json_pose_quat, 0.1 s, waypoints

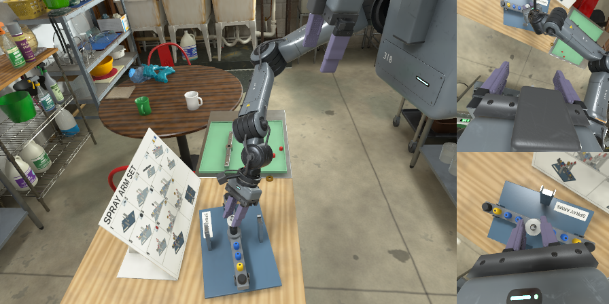R 518 28 986, 43 26 -86, 51 -86 -1, 32. L 306 25 1454, 15 -13 -98, 1 -99 13, 94. Base. Camera 538 587 1687, -4 -78 -63, -99 12 -8
{"right": {"position": [0.518, 0.028, 0.986], "rotation": [0.073, -0.931, -0.253, -0.251], "gripper": 0.032}, "left": {"position": [0.306, 0.025, 1.454], "rotation": [0.065, 0.995, 0.012, 0.076], "gripper": 0.094}, "base": [0.000, 0.000, 0.000]}

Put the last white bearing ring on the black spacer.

{"right": {"position": [0.518, 0.028, 0.988], "gripper": 0.029}, "left": {"rotation": [0.061, 0.996, 0.010, 0.072]}}
